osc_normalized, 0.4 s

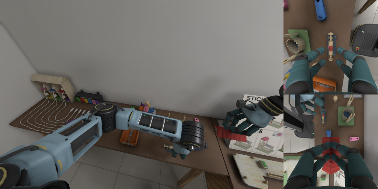R 482 -257 207, -3 36 -93, 100 9 0, 0, tips 19 -6 130, 19 7 130, -19 8 131, -19 -9 131. L 400 -71 80, 26 2 -97, -96 -8 -26, 27, tips 19 22 131, 19 -22 131, -19 -22 131, -19 22 131. Base. Camera 135 23 603, 72 23 -65, 30 -95 0

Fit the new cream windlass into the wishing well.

[0.000, 0.000, 0.000, 0.000, 0.000, 0.000, 1.00, 0.000, 0.000, 0.000, 0.000, 0.000, 0.000, 0.000, 0.000, 0.000, 0.000, 0.000, 0.000, 0.078, 0.003, -0.270, -0.005, 0.001, 0.001, 0.70, 0.000, -0.038, 0.000, 0.000, 0.038, 0.000, 0.000, 0.038, 0.000, 0.000, -0.032, 0.000, 0.000, 0.000, 0.000]
